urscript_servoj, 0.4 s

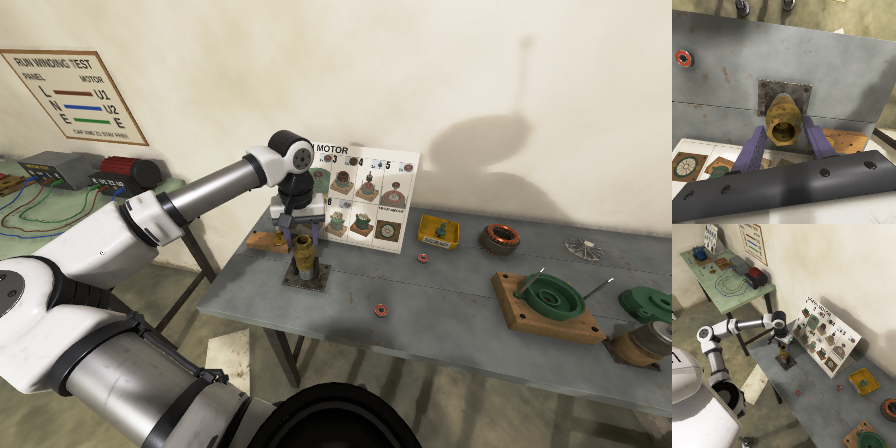R joints -72 104 74 117 71 98 124, 640 75 139, 0 1 -100, -12 99 1, 51. Torso joints 530. Base. Camera 254 -1 530, 75 -1 -66, -1 -100 0
servoj([-1.2507, 1.8090, 1.2947, 2.0484, 1.2345, 1.7035, 2.1664])
rq_move(138)
set_torso([0.530])
set_base([0.000, 0.000, 0.0000])

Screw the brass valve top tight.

servoj([-1.2824, 1.9170, 1.3542, 2.0511, 1.1725, 1.5982, 1.2450])
set_base([0.000, 0.000, -0.0003])
